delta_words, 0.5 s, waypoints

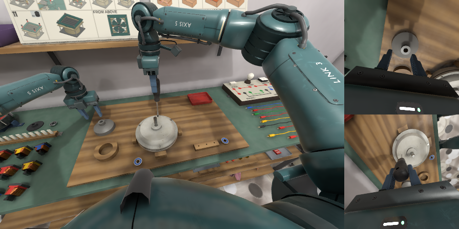R -69 239 401, 0 100 -1, 4 -1 -100, 33. L -387 398 400, 0 100 1, 95 0 30, 50. Base. Camera 517, 0 70 71, 100 0 0

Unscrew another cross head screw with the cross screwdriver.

R left 41 up 1 near 11 cw 62 close 10 L right 0
